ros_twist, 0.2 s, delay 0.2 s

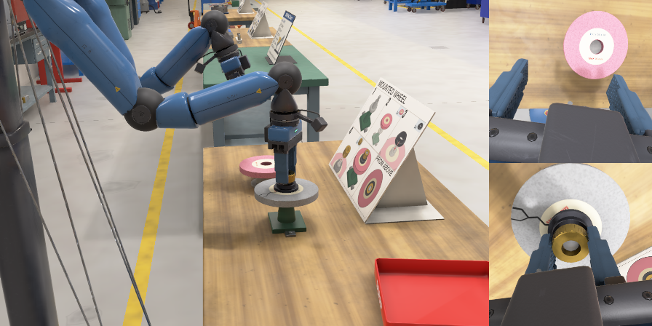R 605 -256 126, 0 0 -100, 46 89 0, 39. L 539 92 230, 36 -10 -93, -12 -99 6, 94. Base. Camera 455 -1525 597, 4 94 -33, 100 -5 -3

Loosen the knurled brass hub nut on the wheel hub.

right_twist: {linear: {x: 0.000, y: -0.003, z: 0.002}, angular: {x: 0.00, y: -0.01, z: -0.06}}
right_gripper: {position: 0.049}
left_twist: {linear: {x: 0.000, y: 0.000, z: 0.000}, angular: {x: 0.00, y: 0.00, z: 0.00}}
left_gripper: {position: 0.094}
cmd_vel: {linear: {x: 0.000, y: 0.000}, angular: {z: 0.00}}
